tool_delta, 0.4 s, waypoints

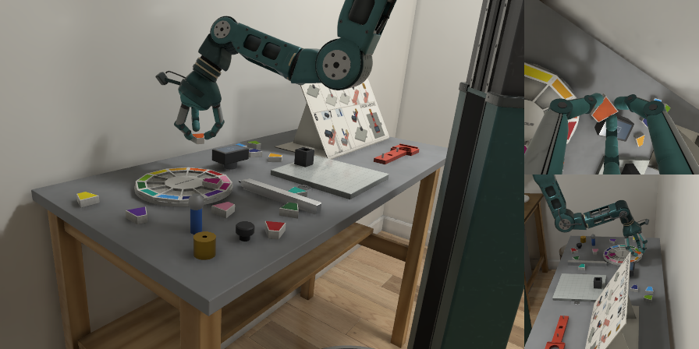R -148 221 964, -13 89 44, 67 -25 70, 25, tips 0 -24 153, 12 7 150, -22 12 153. Base. Camera 317, 2 32 95, 100 -5 0

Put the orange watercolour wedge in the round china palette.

R465468490486496530486t500507498i500500500m509495497
